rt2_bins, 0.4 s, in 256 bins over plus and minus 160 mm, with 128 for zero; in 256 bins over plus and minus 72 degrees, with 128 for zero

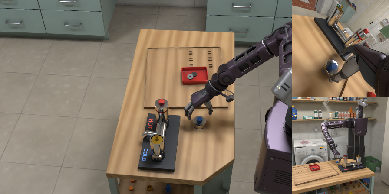R 373 -358 59, 0 0 -100, 86 50 0, 72, tips 13 -3 104, 20 81 105, 5 82 106, -9 33 56, -18 33 50. Base. Camera 118 745 1319, 27 -64 -72, -94 -34 -6

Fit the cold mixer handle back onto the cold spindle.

0 128 128 113 128 128 128 26 128 128 128 128 128 128 128 128 128 128 128 128 128 128 128 128 128 128
